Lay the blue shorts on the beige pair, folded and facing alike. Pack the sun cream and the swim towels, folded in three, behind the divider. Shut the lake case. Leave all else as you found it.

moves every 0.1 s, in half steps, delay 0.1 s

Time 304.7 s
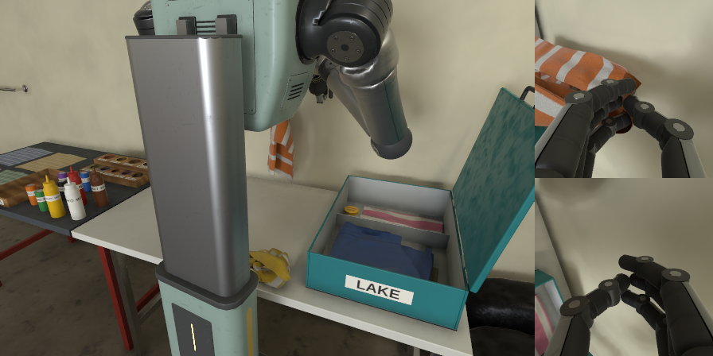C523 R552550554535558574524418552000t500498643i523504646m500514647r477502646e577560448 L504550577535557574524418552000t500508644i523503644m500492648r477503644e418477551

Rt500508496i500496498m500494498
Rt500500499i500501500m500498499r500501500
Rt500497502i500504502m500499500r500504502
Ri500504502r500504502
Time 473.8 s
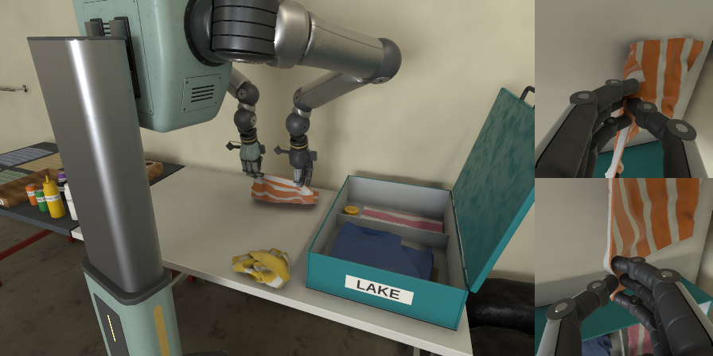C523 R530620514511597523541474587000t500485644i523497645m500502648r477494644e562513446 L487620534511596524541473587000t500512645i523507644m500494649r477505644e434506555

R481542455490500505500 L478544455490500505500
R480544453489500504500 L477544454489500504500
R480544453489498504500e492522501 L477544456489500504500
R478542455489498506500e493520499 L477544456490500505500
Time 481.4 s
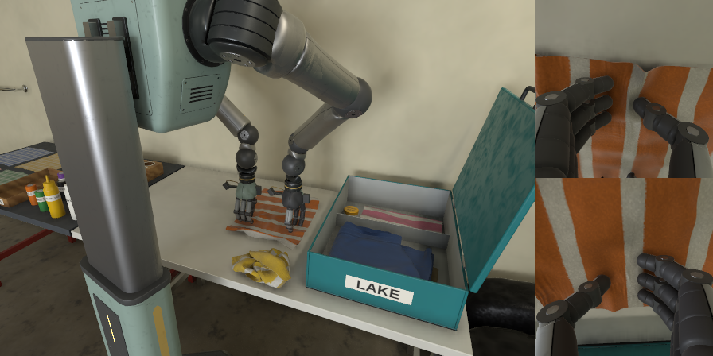C523 R522655500501600502539498592028t500476644i523522646m500522646r477522646e549534451 L479655518499600497539503592020t500518642i523481645m500480645r477480645e435531547

Rt500503500i500496500m500496500r500496500 Lt500495499i500504500m500504500r500504500
Rt500498500i500496500m500496500r500496500 Lt500496499i500503500m500504500r500504500
Ri500496500m500496500r500496500 Lt500497500i500503501
Ri500496500m500496500r500496500 Lt500497500m500503501r500503501
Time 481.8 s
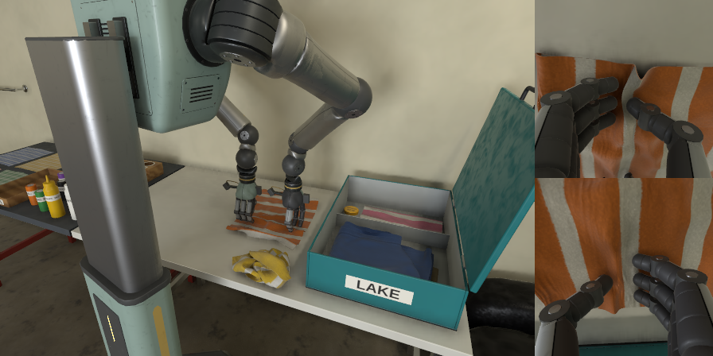C523 R522655500501600502539498592022t500478644i523518646m500517646r477517646e549534451 L480656518499600497539503592008t500512641i523485644m500486644r477485644e435531547

Rt500498501i500496500m500496500r500496500 Lt500497500i500502501
Rt500498501i500496500m500496500r500496500 Li500502500m500503500r500502500
Ri500496500m500496500r500496500 Lt500497499i500503500m500503500r500503500
Ri500496500m500496500r500496500 Lt500496499
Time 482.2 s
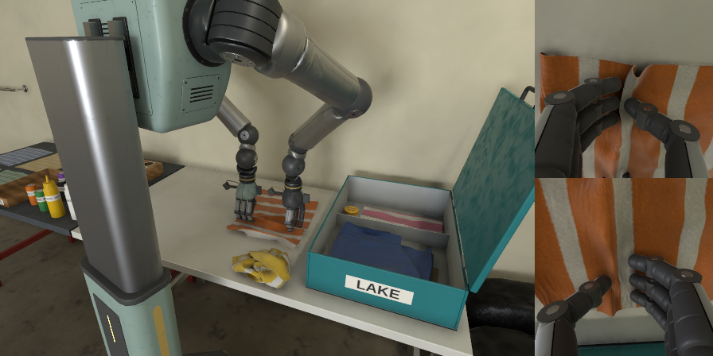C523 R522655501501600502539498592018t500477644i523513646m500513646r477513646e549534451 L480656518499600497538503592003t500509641i523488644m500488644r477488644e435531547

Ri500496500m500496500r500496500
Ri500496500m500496500r500496500 Lm500503500r500501500
Ri500496500m500496500r500496500 Li500501501r500501500
Ri500496500m500496500r500496500 Lt500497500r500502500
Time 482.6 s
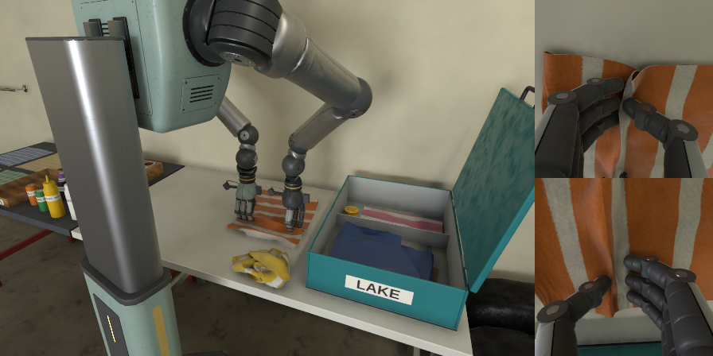C523 R522655501501600502539498592014t500477644i523508646m500508646r477508646e549534451 L480656518499600497538503592001t500508641i523491644m500489644r477490644e435531547

Ri500496501m500496501r500496501 Li500501500m500503500
Ri500496501m500496501r500496501 Li500501500
Ri500496500m500496500r500496500 Lt500496499i500502500m500504500r500502500
Ri500500499m500500499r500500499
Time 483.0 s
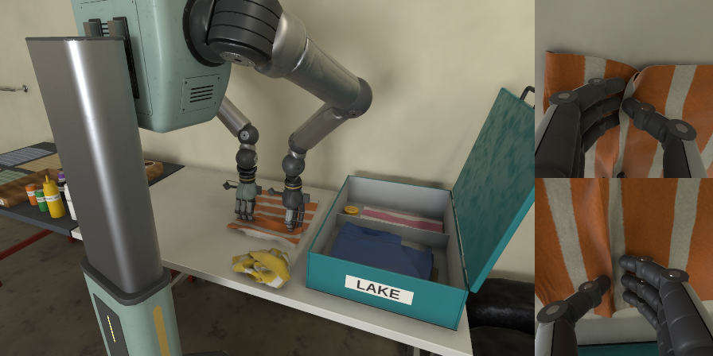C523 R522655501501600502539497592010t500476644i523504647m500504647r477504647e550534451 L480656518499600497538503592000t500507641i523492644m500489645r477491644e435531547

Rt500504499i500498499m500498499r500498499
Rt500509498i500496498m500496498r500496498 Lt500496498m500505499
Rt500511497i500495498m500495498r500495498 Li500501500r500501500
hold
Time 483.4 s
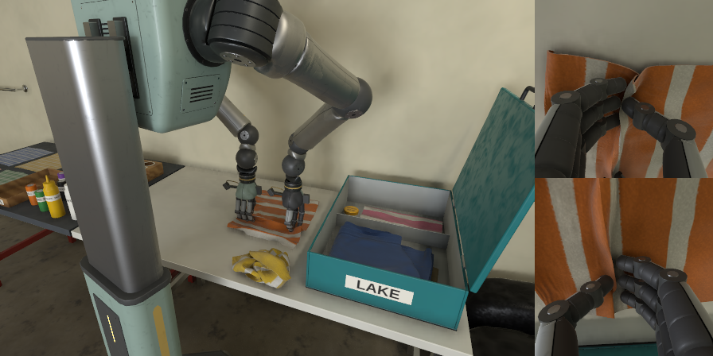C523 R522655500501600502539498592002t500481643i523500645m500501645r477501645e549534451 L480656518499600497538503592000t500507641i523493644m500489645r477493644e435531547

Rt500507498i500497499m500496498r500497499
Rm500495499
hold
Rt500507498i500499500r500499500
Ri500499500
Rm500495498r500499500 L497504500
Ri500499500
R501504498
R501502498t500508498 L497502500
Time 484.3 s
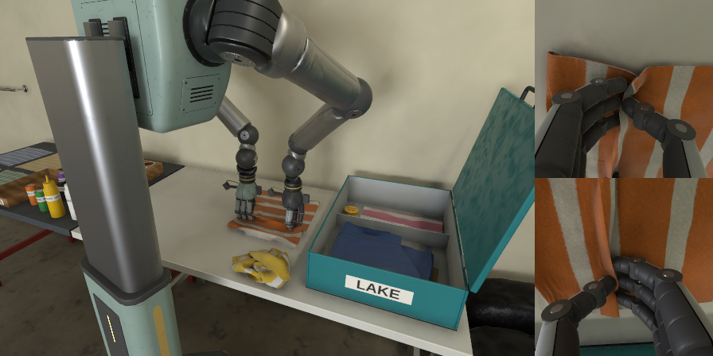C523 R522655500501600502539498592001t500483643i523497644m500501645r477496644e550534451 L480656518499600497538503592000t500507641i523494644m500489645r477493644e435531547

Rm500494498
Ri500499500r500499500 Lm500505499
L497500500
R500500497i500498500
Rt500508497i500498499m500493498r500499500 Li500501500r500501500
Rt500508497
Rr500499500 Lt500495498
R500502500m500492497 Lm500506499
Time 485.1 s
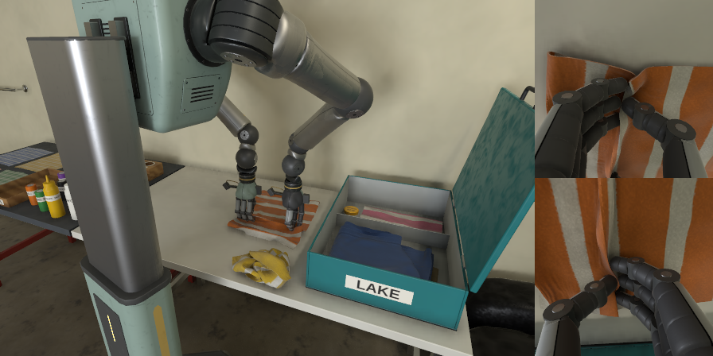C523 R522655500501600502540497592000t500484643i523495644m500501646r477495644e550534451 L479655518499600497538503592000t500507641i523494644m500489645r477494644e435531547

Ri500499500
hold
Lt500495498
R500500497t500509497 L499498502
R501484498 L499484502504500498500r500501500
R502466501503500500500r500499500e514476499 L499466502505500497500i500501500e501474511
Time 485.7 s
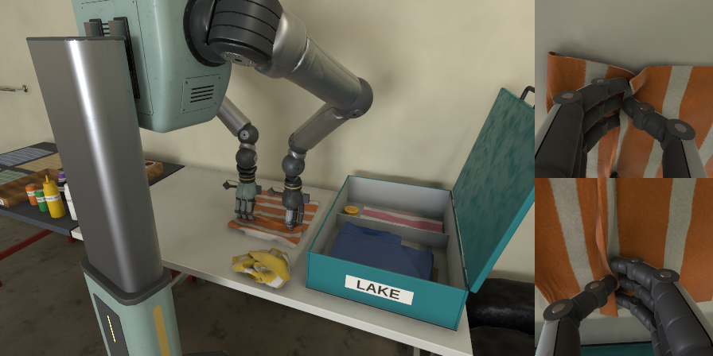C523 R522655500501600502539498592000t500484643i523495644m500501647r477494644e550534451 L479655518499600498538503592000t500507642i523495644m500489646r477494644e435531547

R503448503506500500500e522464496 L499448502505500497500t500494498m500506498
R502438501505500497500 L500438503508500497500
R502432501505500497500 L502432501508500497500m500507498
R503430503505500497500 L503432503508502497500i500501500r500502499
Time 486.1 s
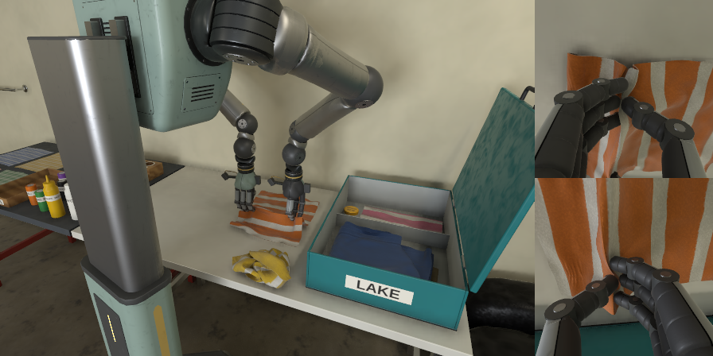C523 R522643501503600506539494592000t500485643i523495644m500502647r477494644e554527450 L480643519502600503538497592000t500506642i523495644m500489646r477494645e435524550

R503430505505500497500 L503432505510502498500t500494497
R505432507505500497500e518456497 L503432505510500498500m500508498
R506434508507498498500 L503432508510500495500i500501500r500502500
R506432508508498497500 L505434510510500495500
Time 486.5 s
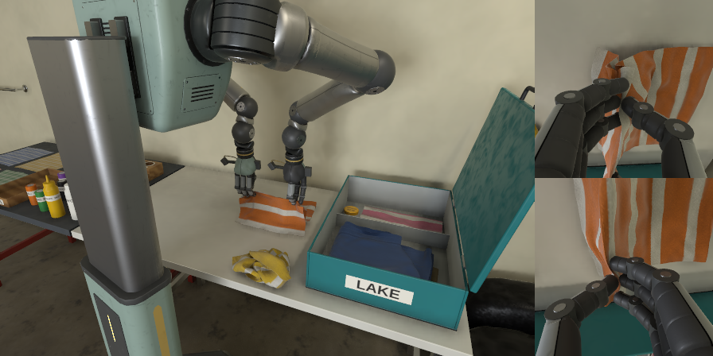C523 R524628503505599511539488591000t500485643i523495644m500502647r477493644e559519447 L481628521504599510539489591000t500506642i523496644m500489646r477495644e434515553

R506434511510500495500 L505436510511498496500t500493497e510456503
R510434513511500496500 L506434511511498496500m500508497e513452500
R510436513511498496500 L509434511511500496500
R510436513510500495500 L508436512511500496500i500501500r500502499
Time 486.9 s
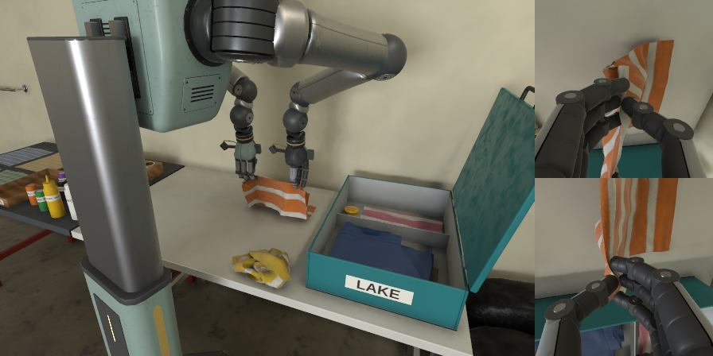C523 R526614506507598518538480590000t500485643i523495644m500502647r477493644e563510444 L483614524508598518538480591000t500506643i523497644m500489647r477495645e435504555

R510432513511500494500 L508434512511498496500
R508434512511498494500e511460491 L505434512511498496500
R508434512510498495500e508460491 L506436511511500496500m500509497e512448492
R508436512511500496500e506464490 L508436512511500496500e515430489
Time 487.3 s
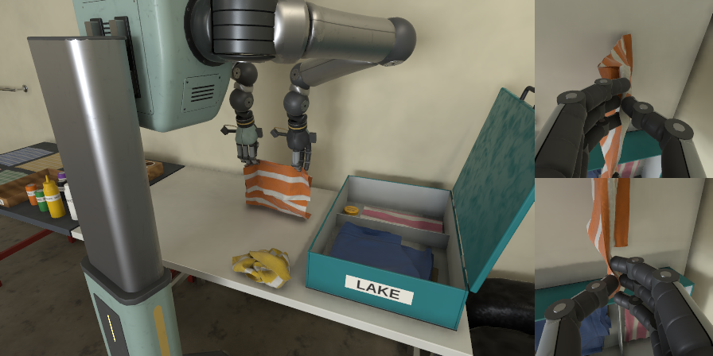C523 R528599509511596526536471589000t500485643i523495644m500502647r477493644e566502442 L485599527511596526536472589000t500506643i523497644m500489647r477495645e436495555

R511436512511500496500 L509436511511500496500e518424482
R515434510510498495500 L512436508511498496500e522420474
R518434507510498495500 L515434505511498496500t500492497e517428475
R519436506510498495500 L517434502511498496500e518434470
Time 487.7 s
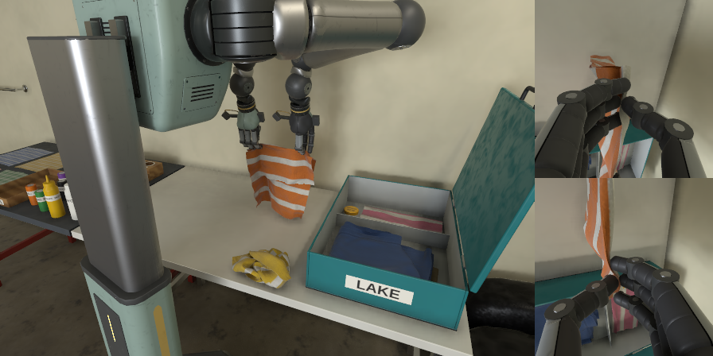C523 R531585512514593534535463586000t500485643i523495644m500502647r477493644e568494439 L488585529514593534535463586000t500506643i523498644m500489647r477495645e440478551

R523436504511498496500 L521436500511496496500e520434464
R527436502511498496500 L523438498510496498500i500501500r500503499e519426456
R527440499508496497500 L524440497508496497500t500492496e515426452
R528438501508496497500 L525438495510496495500
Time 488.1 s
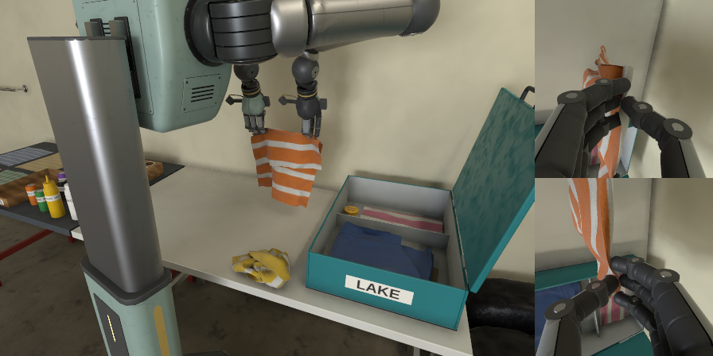C523 R536571513515590541532456584000t500485643i523495644m500502647r477493644e570487431 L493572530515590541532456584000t500506643i523498644m500489647r477495645e445463542

R531438501510496495500i500498499 L526440494511496496500m500510497e513454461
R535444496510496495500 L532444491510498498500e519450448
R543452490508496497500 L538454483508496497500e524460447
R550462482505496497500 L545462475507496498500e530480452
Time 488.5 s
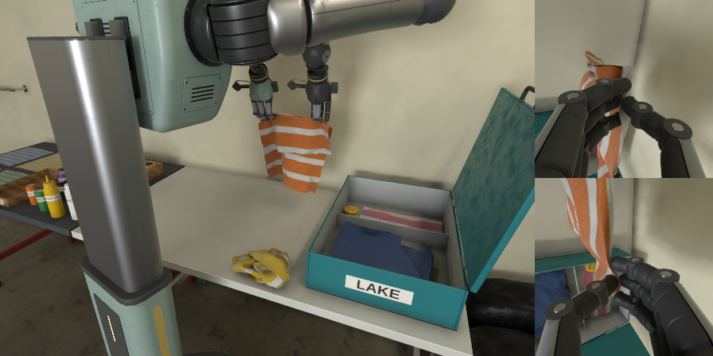C523 R544559513517586548528449581000t500485643i523495644m500502647r477493644e573482422 L501559528516586548528449581000t500506643i523498644m500489647r477495645e448450532

R555476476504496498500 L550474469506496500500e536496455
R559482474504496498500 L554482468504496498500e540492442
R555486473504496498500 L550488469504496498500m500510496e536488436
R549486476504496498500 L546488471504496498500e533494444
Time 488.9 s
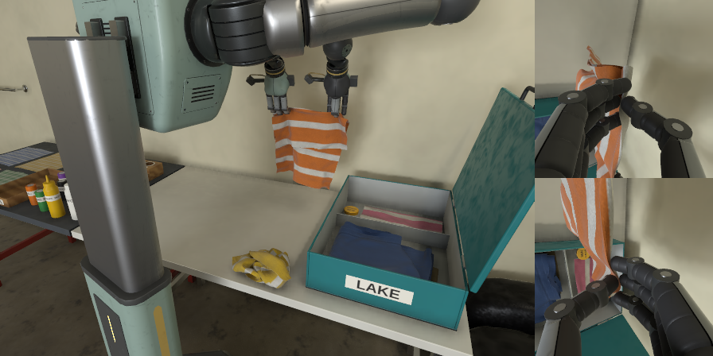C523 R557554508516584552525446580000t500485643i523495644m500502647r477493644e575483407 L513554522515584552525446580000t500506643i523498644m500489647r477495645e456447520

R538488480 L534488476503496497500
R530490486501498498500 L526490482
R515494495501498498500 L511496494501498498500
hold
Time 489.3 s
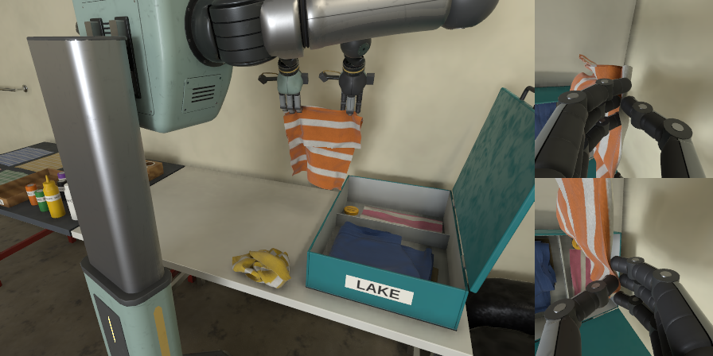C523 R565552504515583554523444580000t500485643i523495644m500502647r477493644e575484397 L521552517515583554523444580000t500506643i523498644m500489647r477495645e462447510

L494500500500500500500
hold
hold
hold
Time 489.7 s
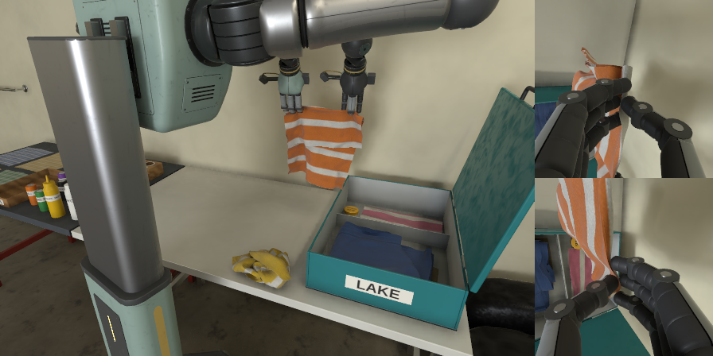C523 R565552504515583554523444580000t500485643i523495644m500502647r477493644e575484396 L521552517515583554523444580000t500506643i523498644m500489647r477495645e462447509

hold
hold
hold
hold
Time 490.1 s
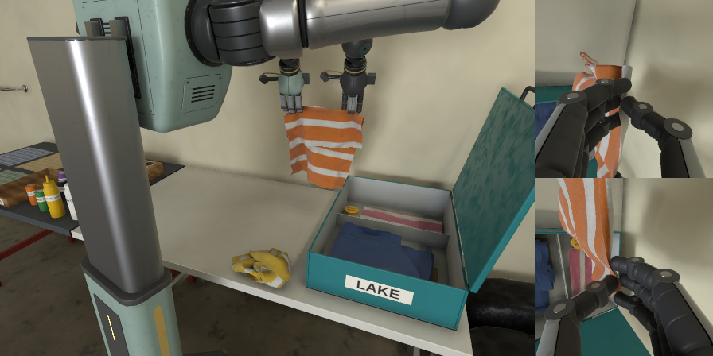C523 R565552504515583554523444580000t500485643i523495644m500502647r477493644e575484396 L521552516515583554523444580000t500506643i523498644m500489647r477495645e462447509

hold
hold
hold
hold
